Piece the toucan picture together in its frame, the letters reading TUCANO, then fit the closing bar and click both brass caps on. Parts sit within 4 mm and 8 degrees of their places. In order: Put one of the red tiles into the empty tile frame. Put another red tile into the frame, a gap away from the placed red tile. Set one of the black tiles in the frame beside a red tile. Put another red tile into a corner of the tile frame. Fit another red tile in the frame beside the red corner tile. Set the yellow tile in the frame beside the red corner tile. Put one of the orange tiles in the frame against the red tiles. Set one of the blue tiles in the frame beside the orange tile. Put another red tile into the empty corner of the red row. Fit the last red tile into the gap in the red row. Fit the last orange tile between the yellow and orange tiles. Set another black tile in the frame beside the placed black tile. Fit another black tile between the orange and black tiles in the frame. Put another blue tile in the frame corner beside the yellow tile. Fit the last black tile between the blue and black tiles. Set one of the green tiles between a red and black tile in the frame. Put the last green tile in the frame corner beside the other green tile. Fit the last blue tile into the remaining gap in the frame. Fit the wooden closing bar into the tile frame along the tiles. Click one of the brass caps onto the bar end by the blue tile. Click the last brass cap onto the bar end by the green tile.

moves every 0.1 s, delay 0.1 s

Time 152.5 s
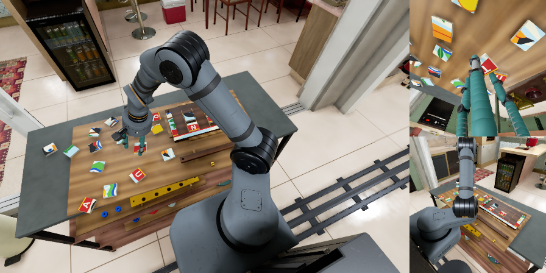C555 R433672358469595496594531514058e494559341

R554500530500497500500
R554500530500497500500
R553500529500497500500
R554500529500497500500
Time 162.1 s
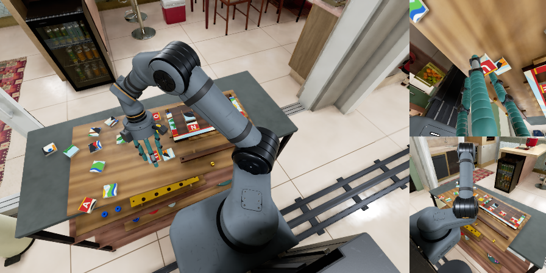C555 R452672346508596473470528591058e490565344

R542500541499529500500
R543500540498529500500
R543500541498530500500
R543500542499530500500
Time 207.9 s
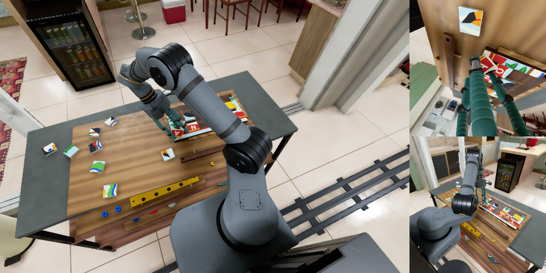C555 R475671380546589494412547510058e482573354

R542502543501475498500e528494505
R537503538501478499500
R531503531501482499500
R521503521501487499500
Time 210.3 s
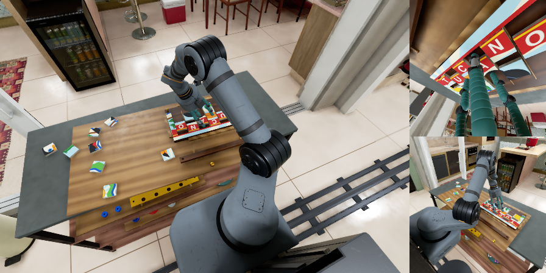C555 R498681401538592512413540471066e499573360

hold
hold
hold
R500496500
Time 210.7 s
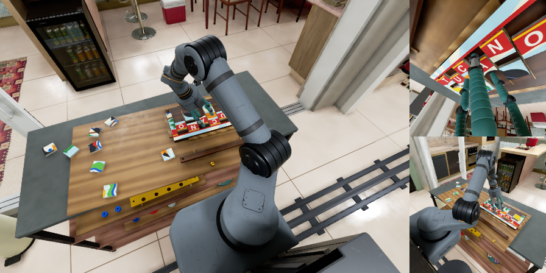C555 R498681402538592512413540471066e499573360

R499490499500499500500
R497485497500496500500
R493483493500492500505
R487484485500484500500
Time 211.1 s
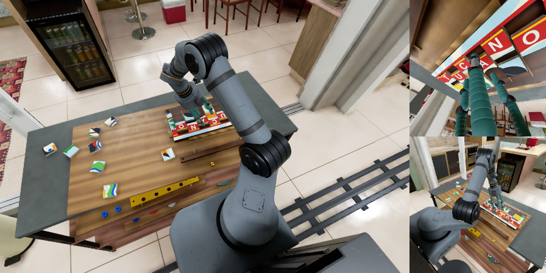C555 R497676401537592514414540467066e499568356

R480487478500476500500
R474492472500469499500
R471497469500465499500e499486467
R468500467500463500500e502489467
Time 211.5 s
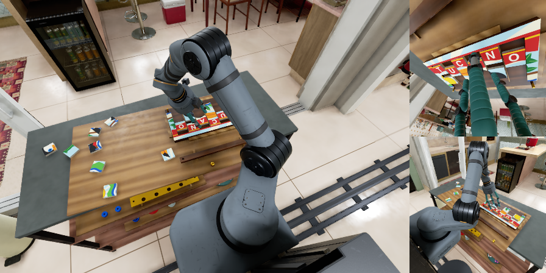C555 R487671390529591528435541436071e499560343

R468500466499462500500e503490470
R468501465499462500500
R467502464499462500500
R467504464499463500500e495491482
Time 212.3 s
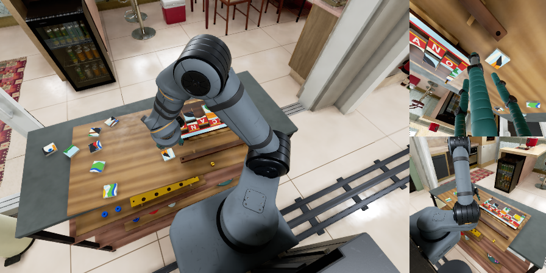C555 R460675361488591539529540413071e497556324

R491505490499490501500
R496502496499496500500
hold
hold
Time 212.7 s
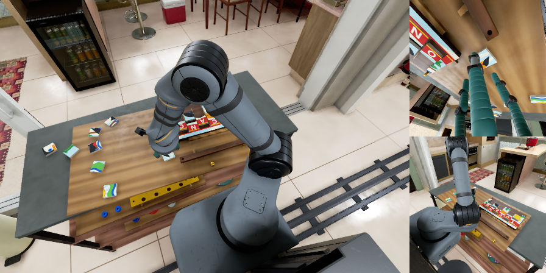C555 R456677356483592536541540418071e497556324

hold
hold
R500500500
R500503501
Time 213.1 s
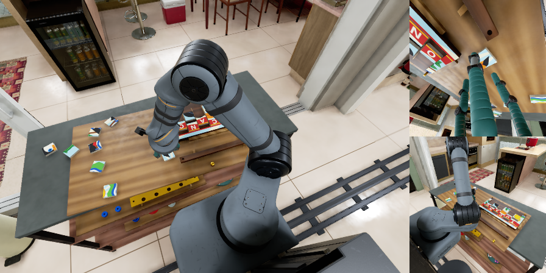C555 R457677357483592536540539417071e497556324

R500508502
R500513502
R500517501
R500515500500500501485
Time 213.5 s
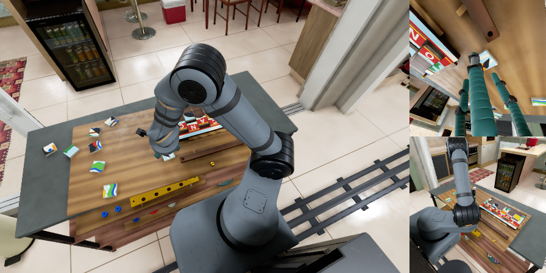C555 R457681357483592536540539417071e495561324

R500508500
hold
hold
hold
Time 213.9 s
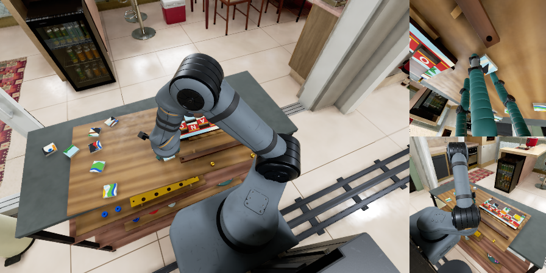C555 R457684357482592536540540417060e495563324

hold
hold
hold
R500496500500500500492
R501492501500501500500
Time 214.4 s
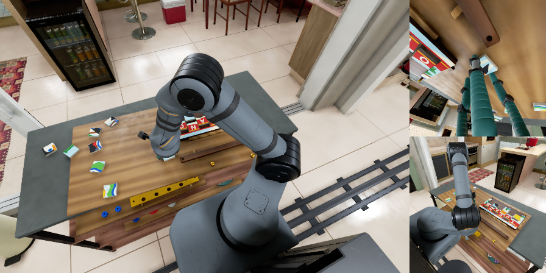C555 R457683357482592536540540417059e495563324

R503485503500505500500
R506480506500511500500
R510478512500521500500
R514480516501530499500
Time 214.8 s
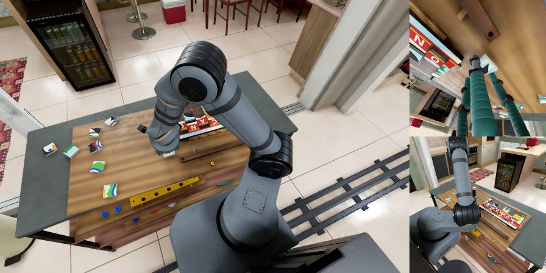C555 R459675360488592538524540412058e496556325

R518487518501536499500
R521493520501540499500
R522497521501542499500
R521499521501542499500
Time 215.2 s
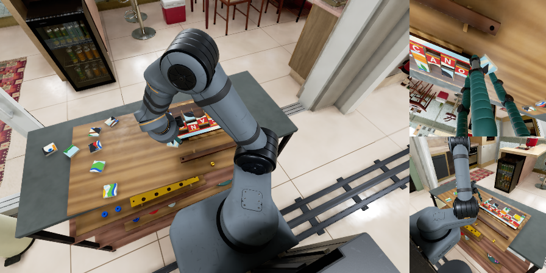C555 R468671369513591538471540413058e490555330

R520500520502542499500e489513520
R520500519502542499500
R521500519501541500500
R520500519501541500500
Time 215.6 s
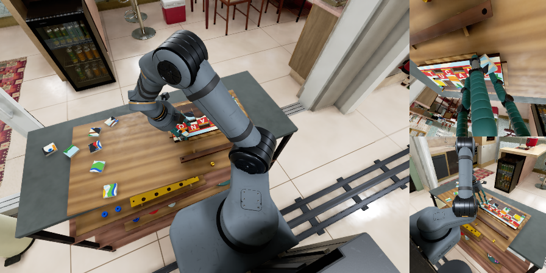C555 R477671377535591523425542449058e486560341

R519500519501541499500
R518500518501541498500
R518500518500541499500
R518500518500542499500
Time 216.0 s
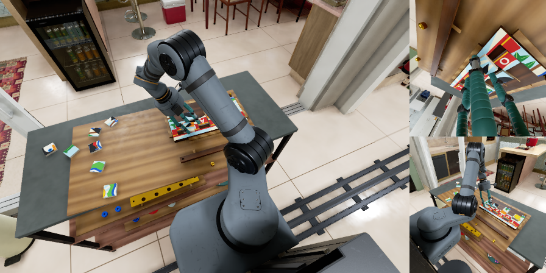C555 R485671385544590497410544504058e486567356

R518500519500541499500
R517500519501541499500
R516500518501541499500
R515500519500541499500
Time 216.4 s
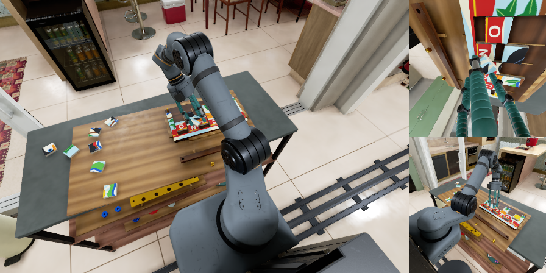C555 R492671393535589471432545558058e493576370

R515501520499541500500
R515501520500541500500
R515500520500541500500
R514500521500542500500
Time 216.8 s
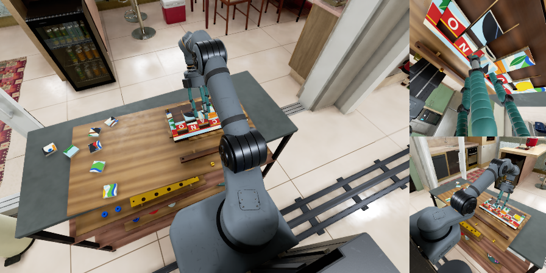C555 R498671402511588454480547586058e506587382

R514500522499542500500
R514500522499541500500
R515500523500541500500
R515500523500542501500
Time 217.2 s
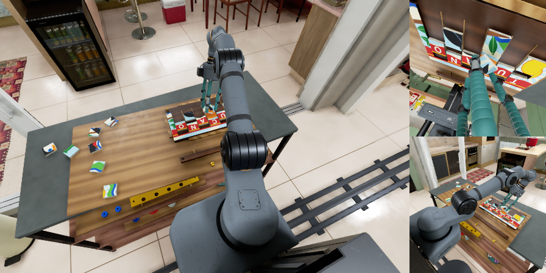C555 R505671412481588456536548580058e522596386

R515501524501541501500
R515502524501540501500e529484495
R512503522500535500500e524484492
R511503518501529500500e517484493
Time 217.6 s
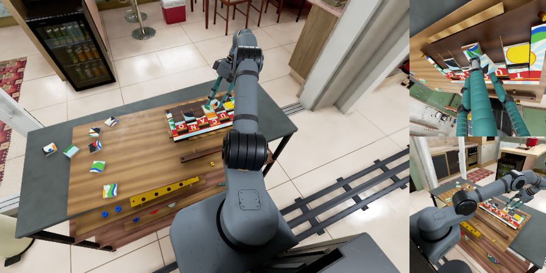C555 R511672422459587473575549545058e535592385

R508502513501520500500
R504501507501512500500
hold
R500500501500501500500
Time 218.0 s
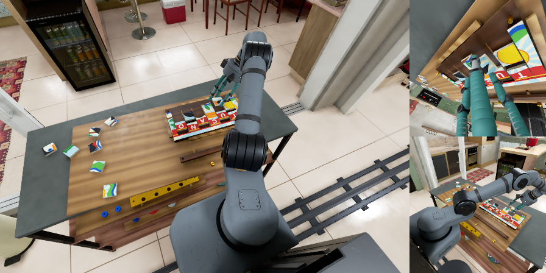C555 R513673425454587484582549528058e538588383

hold
hold
hold
R498503499
R497507499
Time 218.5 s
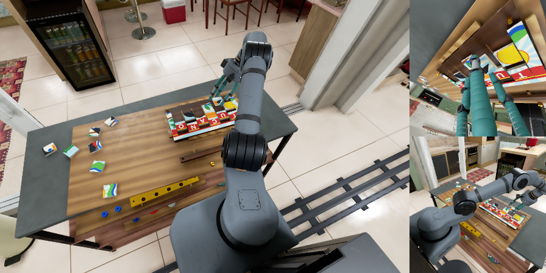C555 R513673426454587483582549528058e537588383

R498512500500501500500
R499514500
R500512500
R500508500500500499500
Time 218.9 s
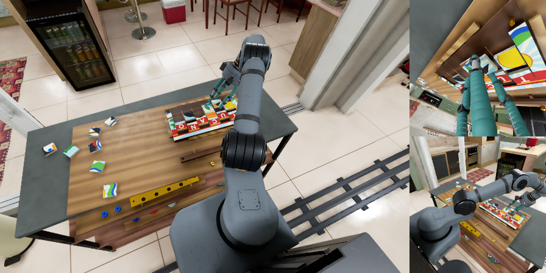C555 R512678425453587483582550527058e537591384

R501504501
R502502501
R502502499501500496500
R500502496503500492500
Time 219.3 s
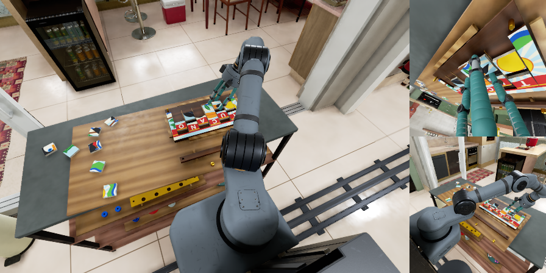C555 R513680425455588484583548527058e536591384

R500502491503500492500
R502500487501500496500
R504500489
R503500492499500500510
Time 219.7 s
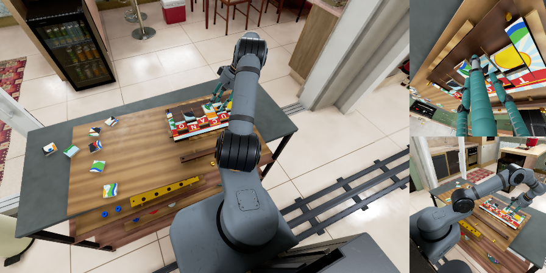C555 R513681422463592487587540529058e532583381

R501500496499500500508
R500500498500499500500
hold
hold
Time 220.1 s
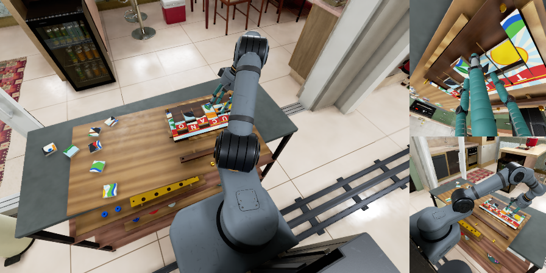C555 R514681420463592486587540529066e533582380

hold
R499495501
R498490502
R494485499500502500500
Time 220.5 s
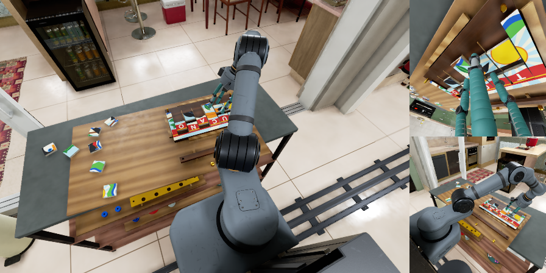C555 R514679420463592486587540529066e532581380

R488483496500504500505
R475483491500506499500
R464486487500509499500
R453492483500512499500
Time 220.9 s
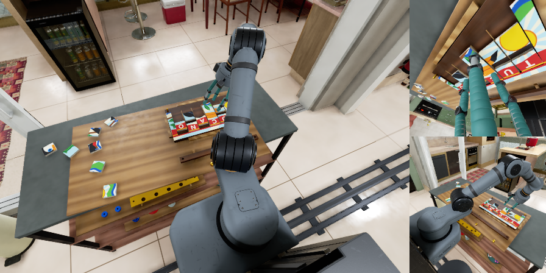C555 R503672417462592490590539521071e524572374

R448497481500514498500
R446499480500515498500
R445500480500515498500
R445500480500515499500
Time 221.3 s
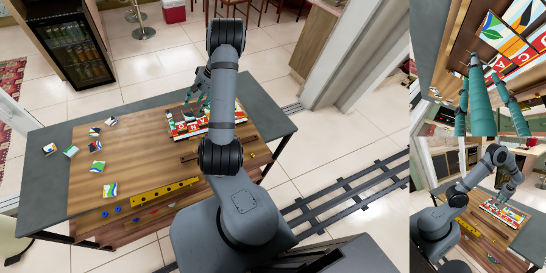C555 R480671408464593499593536500071e507563364

R445500480500514499500
R446500480500514498500
R446500480500515498500
R445500480499515499500
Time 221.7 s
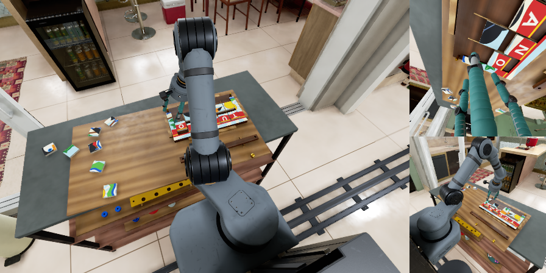C555 R456671399467594507592534479071e489559353

R445500481499515499500
R446500481500515499500
R446500480500515499500
R445500479499515499500
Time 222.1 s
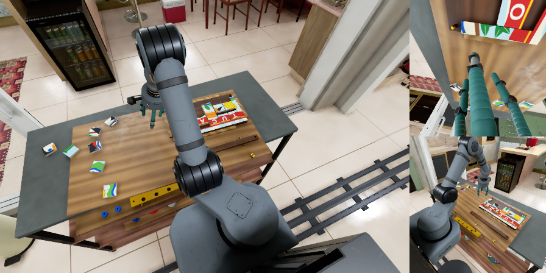C555 R432671390472595513585531458071e471559343

R445499480499515499500
R446500481499515499500
R446500481499516499500
R446500480499516499500
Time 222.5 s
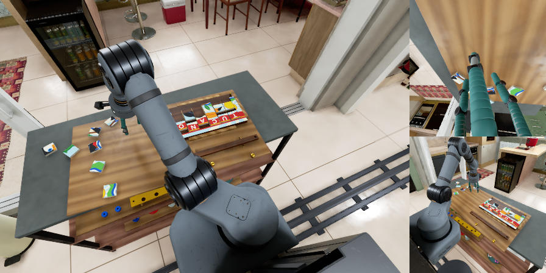C555 R407671382477596517574528439071e455564333

R446501480500515499500
R447505480500515499500
R449508481499515500500
R455510483499513500500
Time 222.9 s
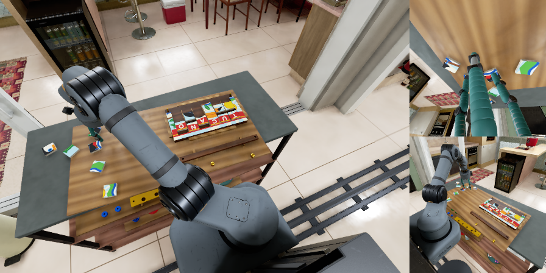C555 R384674372484597520559526424071e438576326

R462511487500511500500
R473508492500507501500
R485505496500504501500
R494502499
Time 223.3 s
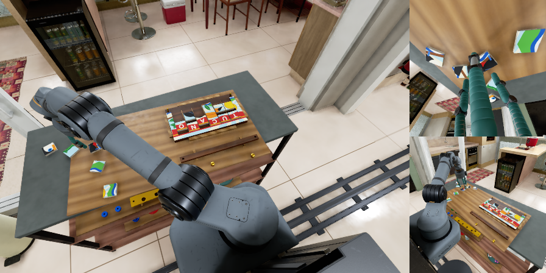C555 R373678368488597521549525417071e430588323

hold
R499499500
hold
R500501501
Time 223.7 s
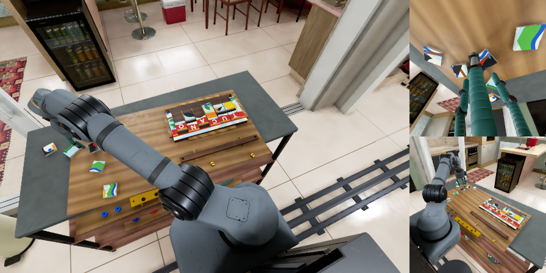C555 R372677368487597522549525417071e430588323

R499505500501500501500
R499510499
R499515498
R499517499500500500485
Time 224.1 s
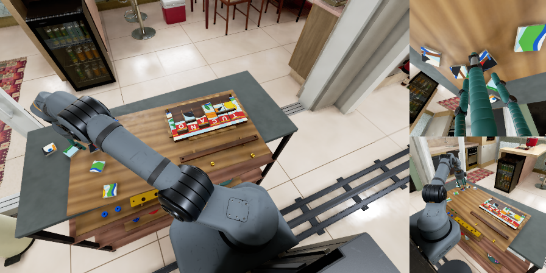C555 R371682368487597522549526417071e429589323

R499512500
R499505500
hold
hold
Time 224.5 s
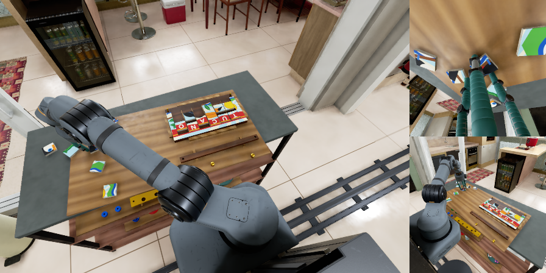C555 R371685367487597522549526417059e428591323

hold
hold
hold
R501496500500500500492
R502491500500499500500
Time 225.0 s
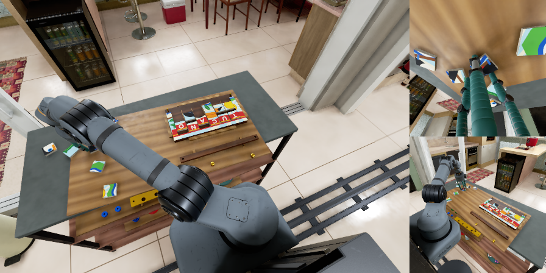C555 R371684367486597522549526417059e429591323

R507484503501497500500
R514479508501494500500
R525477514500490500500
R536478520500487500500
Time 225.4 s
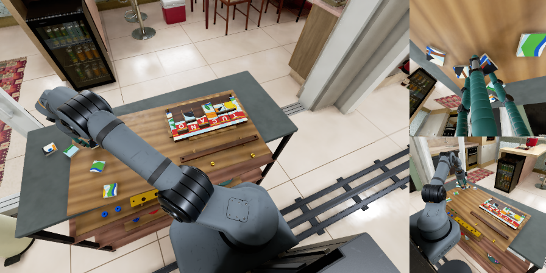C555 R377676371484596522557528422058e434581324

R543484525500484501500
R547491528501481501500
R549497529501480500500
R550500528500481500500
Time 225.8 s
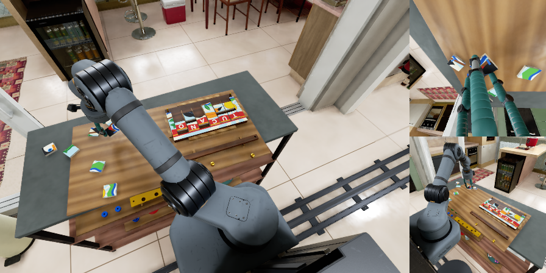C555 R397671383477595519575530441058e449568333

R549501528500480500500e534491528
R549500528501480501500
R549500527501480501500
R550500528500479501500
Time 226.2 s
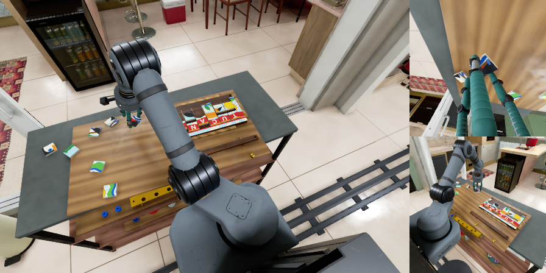C555 R419671395470595512588532466058e465565346

R550501528500479501500
R550501528500480501500
R550500527500480501500
R551500527500480501500
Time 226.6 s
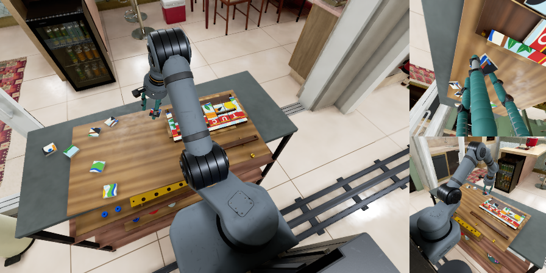C555 R441671407467594502594533494058e482567361

R550502528501480501500
R548503527501481501500
R543504524500483501500
R536504519500486501500
